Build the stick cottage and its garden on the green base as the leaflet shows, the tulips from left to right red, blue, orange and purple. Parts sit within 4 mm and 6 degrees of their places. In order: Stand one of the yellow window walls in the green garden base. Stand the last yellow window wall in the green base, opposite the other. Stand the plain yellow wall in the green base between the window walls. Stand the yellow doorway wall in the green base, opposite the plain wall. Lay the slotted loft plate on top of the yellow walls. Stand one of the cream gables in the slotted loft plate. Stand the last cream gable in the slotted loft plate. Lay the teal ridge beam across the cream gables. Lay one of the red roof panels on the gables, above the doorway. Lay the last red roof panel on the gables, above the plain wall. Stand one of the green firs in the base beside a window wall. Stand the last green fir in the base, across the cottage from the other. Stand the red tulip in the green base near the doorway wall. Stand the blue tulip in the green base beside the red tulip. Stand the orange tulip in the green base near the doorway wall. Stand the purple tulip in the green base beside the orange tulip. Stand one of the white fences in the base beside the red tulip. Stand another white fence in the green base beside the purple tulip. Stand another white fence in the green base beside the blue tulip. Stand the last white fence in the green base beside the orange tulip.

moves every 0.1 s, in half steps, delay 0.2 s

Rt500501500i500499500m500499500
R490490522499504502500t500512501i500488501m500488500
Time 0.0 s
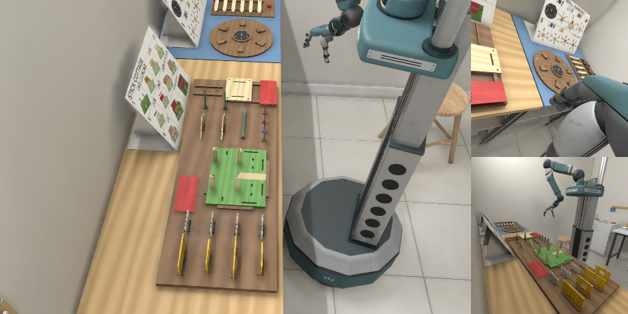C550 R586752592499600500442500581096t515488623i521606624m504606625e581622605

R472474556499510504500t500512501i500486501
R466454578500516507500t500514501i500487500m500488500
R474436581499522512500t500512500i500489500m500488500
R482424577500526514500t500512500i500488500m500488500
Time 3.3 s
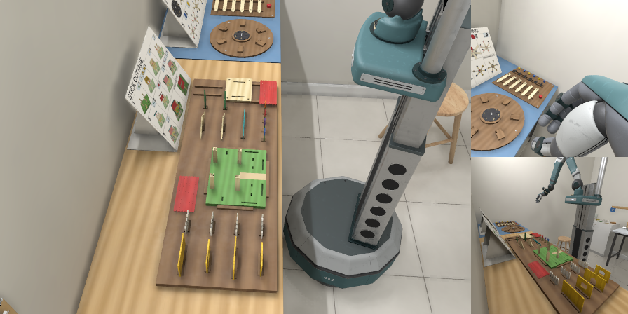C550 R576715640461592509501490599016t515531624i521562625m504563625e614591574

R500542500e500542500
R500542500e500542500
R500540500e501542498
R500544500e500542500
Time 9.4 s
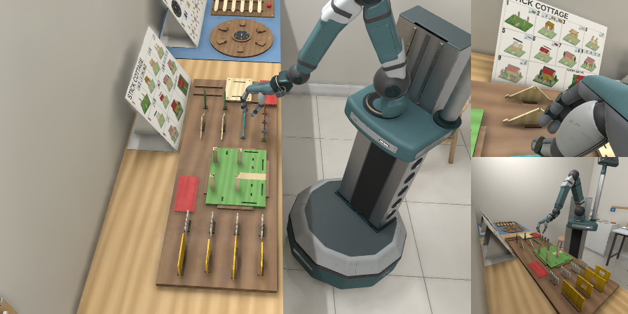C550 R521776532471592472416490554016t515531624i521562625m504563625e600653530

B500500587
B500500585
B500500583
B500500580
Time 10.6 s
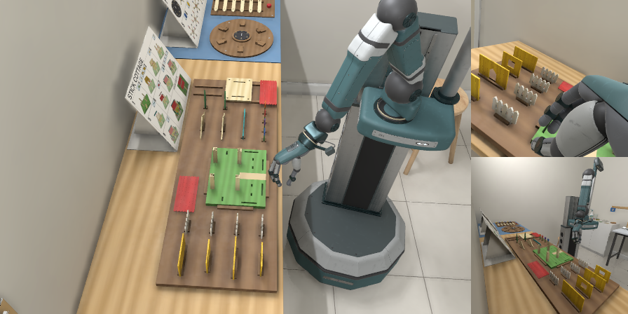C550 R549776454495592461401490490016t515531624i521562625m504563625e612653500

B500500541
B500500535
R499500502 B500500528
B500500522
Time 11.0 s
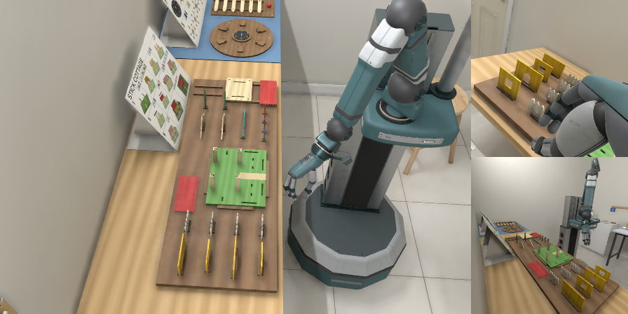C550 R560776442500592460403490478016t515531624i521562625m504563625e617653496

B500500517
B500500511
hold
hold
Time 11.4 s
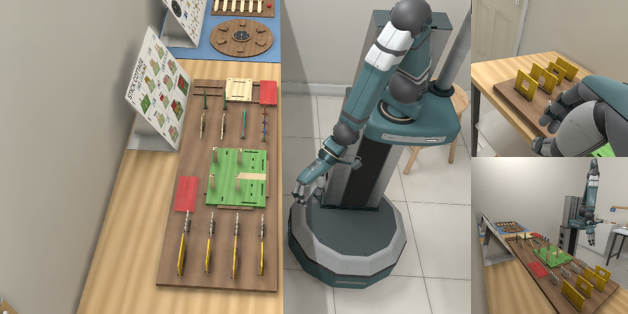C550 R565776437502592460404490472016t515531624i521562625m504563625e619653494

hold
R497500498 B500500500
R482500483494504498500
R457502461488510497500
R428504434478518493500
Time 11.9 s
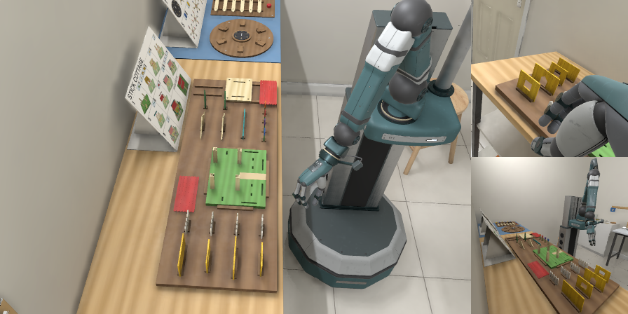C550 R565776436502592460405490472016t515531624i521562625m504563625e619653493

R406508414472524491500
R395510405466526489500
R393514405465526488500
R401516414466524489500
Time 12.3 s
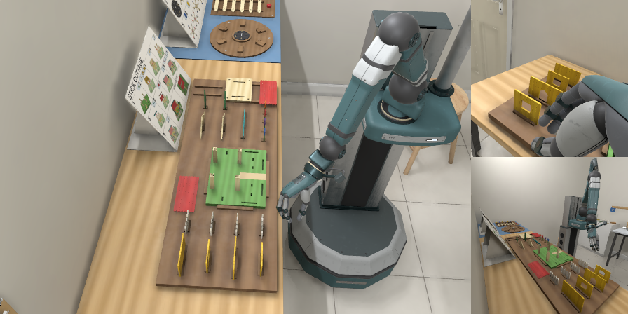C550 R550777421501584446401492486016t515531624i521562625m504563625e611659486

R417518429470520491500
R439514451476516493500
R464508475485510497500
R484502492493504500500
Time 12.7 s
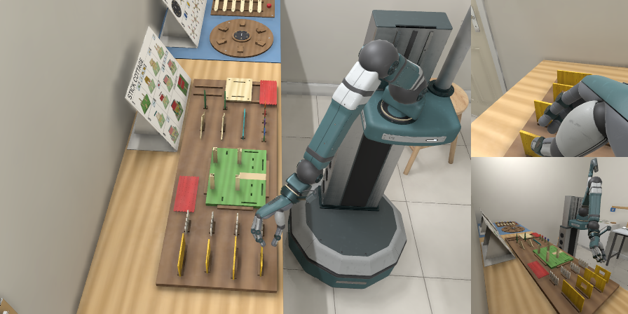C550 R531780403497570429400499503016t515531624i521562625m504563625e600672476

hold
hold
R499504502
R499522502
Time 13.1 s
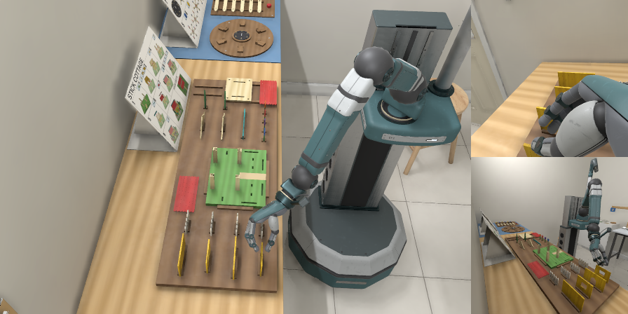C550 R528781400496567426400500506016t515531624i521562625m504563625e597676474

R499542502498502499500
R500552500
R498546499
R500528500
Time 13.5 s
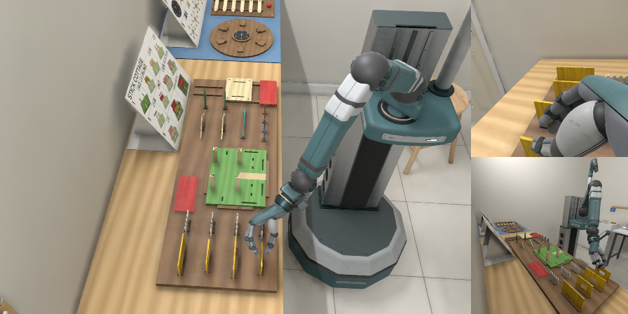C550 R528786401495566425400500506016t515531624i521562625m504563625e595679472

hold
hold
hold
Rt500504500i500496500m500496500
hold
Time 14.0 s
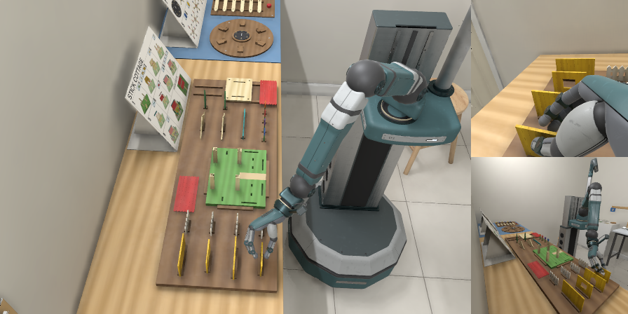C550 R528791401495566425400500506016t515531624i521562625m504563625e593684470

Rt500504500i500496500m500496500
Rt500503500i500496500m500496500
Rt500503500i500496500m500496500
Rt500503500i500495500m500496500
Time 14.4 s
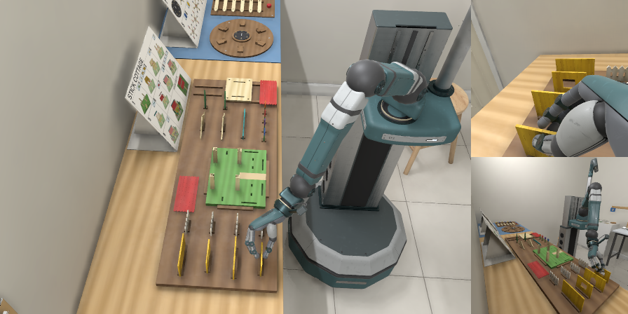C550 R528791401495566425400500506008t515535624i521558625m504558625e593683470

Rt500504500i500495500m500496500
Rt499500500m500496500
Rt500502499i500498499m500500499
Rt501508497i499496498m500500499
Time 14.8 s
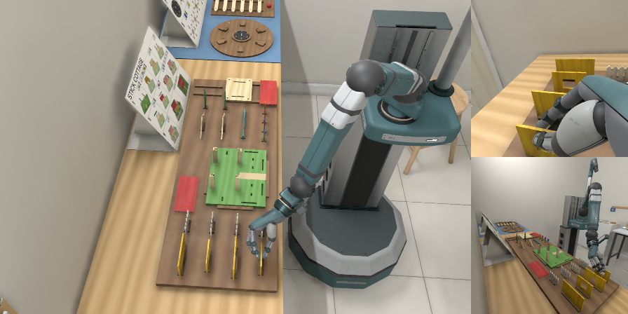C550 R528791401495566425400500506002t515537625i521554626m504554625e593683470

Rt501513496i499494497m500499499
Rm500497499
R500492500i500493497
R500478500i500492497
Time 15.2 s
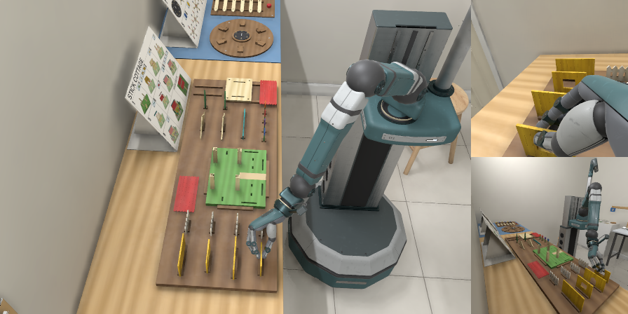C550 R528791401495566425400500506000t515539624i521553625m504554625e593683470

R500452500
R500426500
R499404502
R499396504
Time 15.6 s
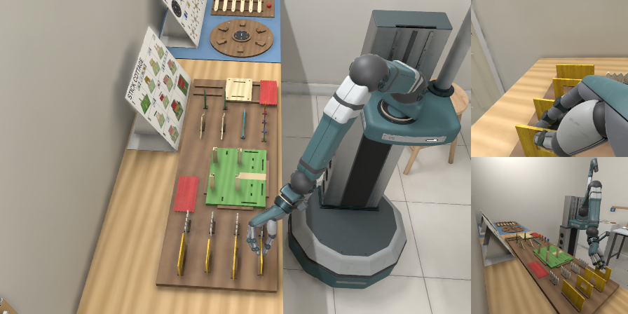C550 R528785401495566425400500507000t515539624i522553625m504554625e595680472

R496408524500504500500
R486436556500508500500
R480466583500514500500
R477486598500516500500
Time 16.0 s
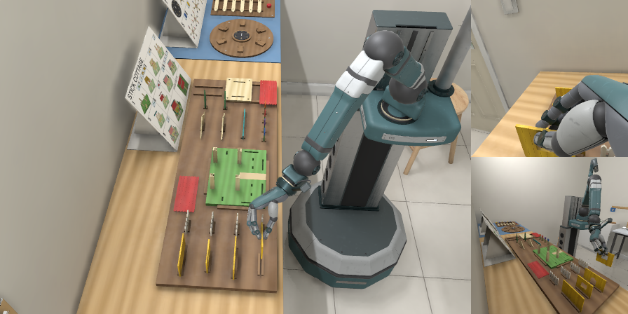C550 R527767403494566425400500508000t515539624i522553625m504554625e603668480

R476496602500518500500
R474500606500518500500
R472502605500520500500
R471502606500520500500
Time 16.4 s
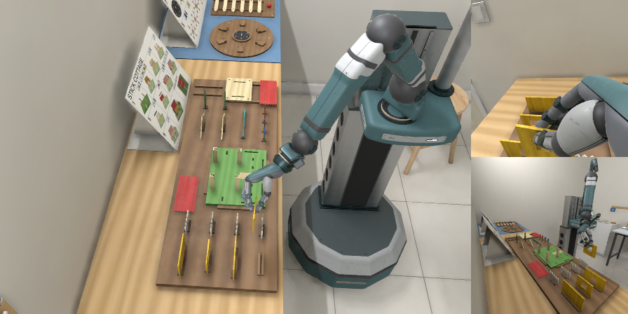C550 R522762424485566426402500520000t515539624i522553625m504554625e605662489

R473500607500520500500
R473500607500520500500
R473500607500520500500
R473500607501520498500
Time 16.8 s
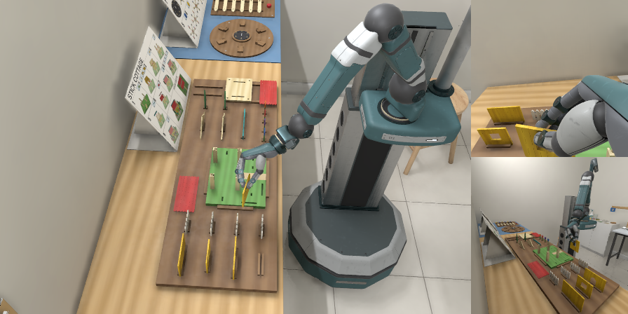C550 R516762446474566429406500534000t515539624i522553625m504554625e604659497

R473500607501522498500
R473500607500522500500
R473500607502522501500
R473502607502522501500
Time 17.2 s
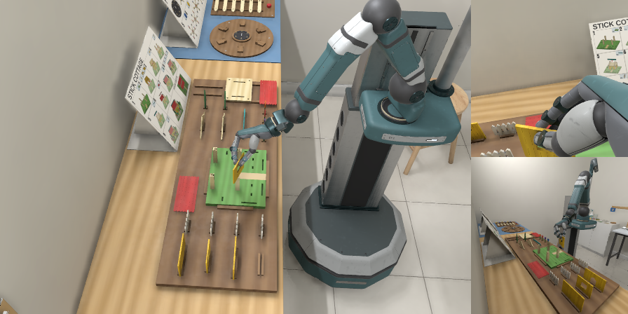C550 R511762468464566434412501548000t515539624i522553625m504554625e604658504

R475500609500522500500
R475500609500522500500
R473500607500522500500
R473500607502522501500
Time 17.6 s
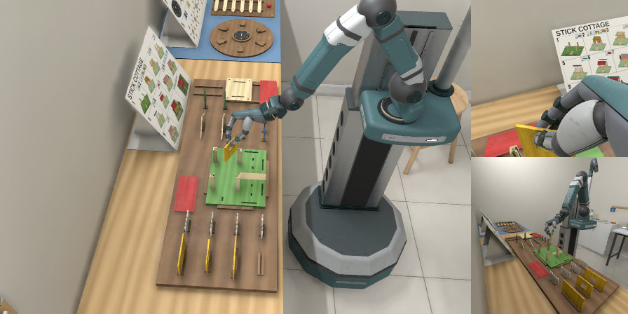C550 R505762489454566440421501561000t515539624i522553625m504554625e603657511

R473500607502520501500
R475500609500520500500
R482500587500516500500
R490500547500508500500
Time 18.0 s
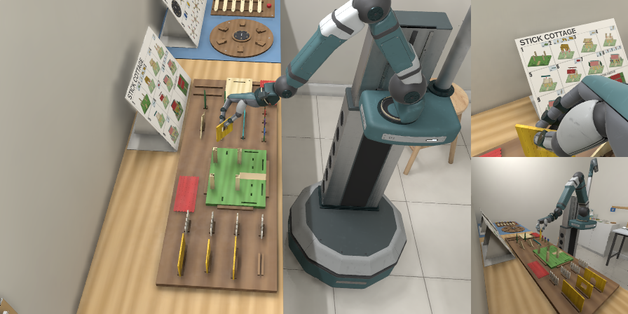C550 R499762511446566448431500572000t515539624i522553625m504554625e601658518

R497500515
hold
hold
R501500503500500500500
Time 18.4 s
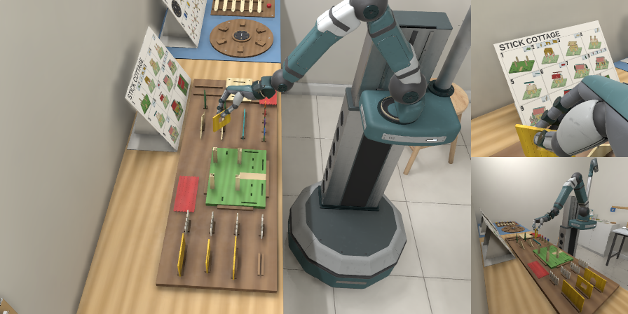C550 R497762519443566451435500576000t515539624i522553625m504554625e599659521

Rt502510496m500496498
hold
hold
B502500500
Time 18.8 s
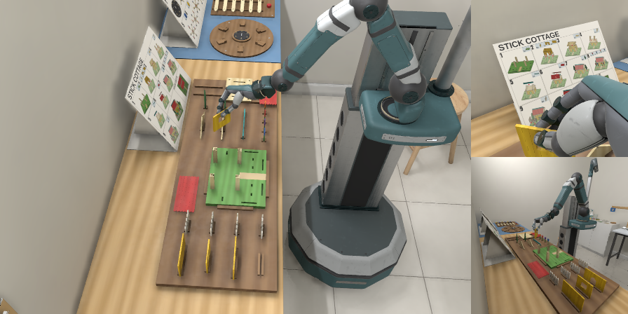C550 R497762520443566451435500576000t516539624i522553625m504554625e600659521

B506500500
R500500500 B513500499
B521500498
B529500498
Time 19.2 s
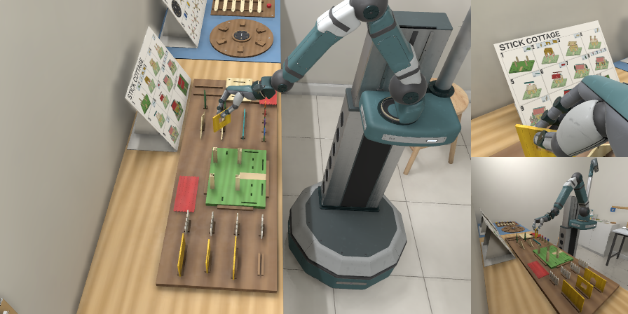C550 R497762518443566451435500576000t516539624i522553625m504554625e599659520

B536500498
B542500497
B548500496
B553500496
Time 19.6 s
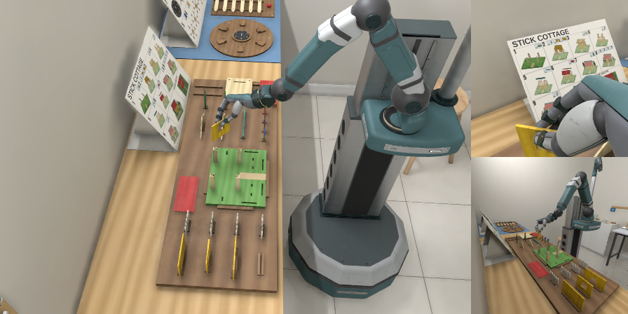C550 R496762507443566451435500576000t516539624i522553625m504554625e599659509

B558500496
B563500496
B567500495
B570500495
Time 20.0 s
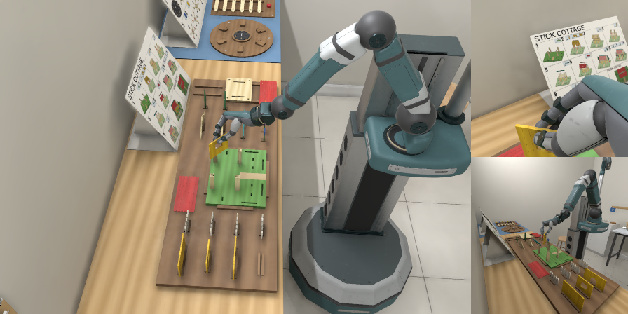C550 R495762486442566452436500577000t516539624i522553625m504554625e597659488

B573499495
B575499495
B576500496
B575500497
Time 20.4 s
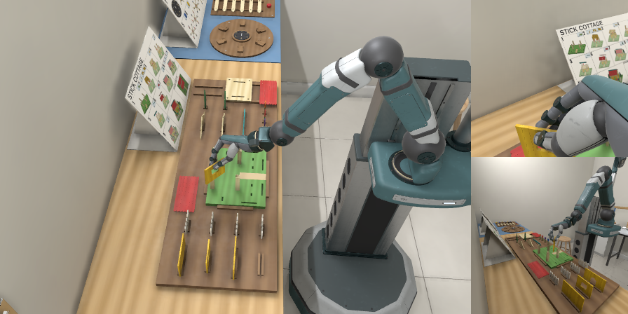C550 R492762459441566453438500578000t516539624i522553625m504554625e595659460

B575500495
B574499494
B572499495
B569499496
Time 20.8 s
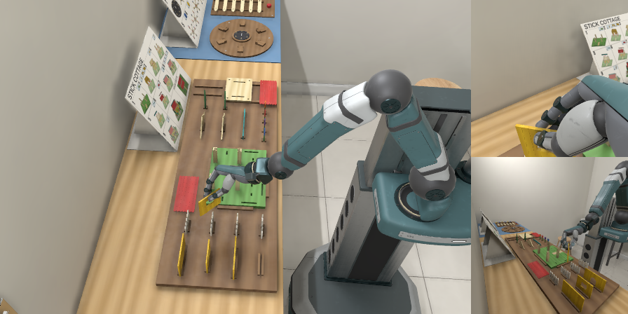C550 R490762429441566454438500579000t516539624i522553625m504554625e592659429

B565500497
B561500497
B557500497
B552500496
